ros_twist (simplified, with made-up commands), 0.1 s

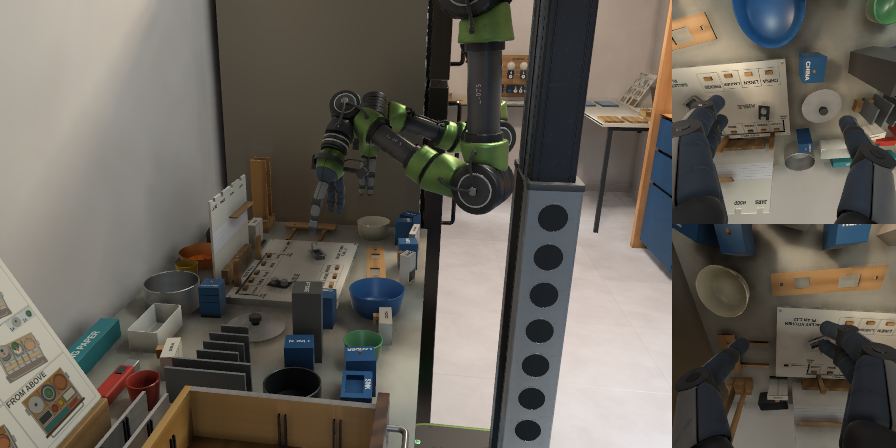R 332 -212 203, 8 0 -100, -15 99 -1, 78, tips 0 -48 146, 12 47 147, -12 47 147. L 377 175 234, 12 0 -99, 17 98 2, 126, tips 0 72 145, 12 -71 146, -12 -71 146. Base. Camera 145 1412 640, 16 -93 -32, -99 -16 0

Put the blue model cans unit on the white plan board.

right_twist: {linear: {x: -0.067, y: -0.062, z: -0.048}, angular: {x: 0.01, y: 0.05, z: 0.02}}
right_gripper: {position: 0.058}
right_thumb: {thumb_x: 0.000, thumb_y: 0.030, thumb_z: 0.000}
right_index: {index_x: 0.000, index_y: -0.039, index_z: 0.000}
right_middle: {middle_x: 0.000, middle_y: -0.039, middle_z: 0.000}
left_twist: {linear: {x: 0.003, y: -0.001, z: -0.001}, angular: {x: 0.00, y: 0.00, z: 0.00}}
left_gripper: {position: 0.126}
left_thumb: {thumb_x: 0.000, thumb_y: 0.000, thumb_z: 0.000}
left_index: {index_x: 0.000, index_y: 0.000, index_z: 0.000}
left_middle: {middle_x: 0.000, middle_y: 0.000, middle_z: 0.000}
cmd_vel: {linear: {x: 0.000, y: 0.000}, angular: {z: 0.00}}
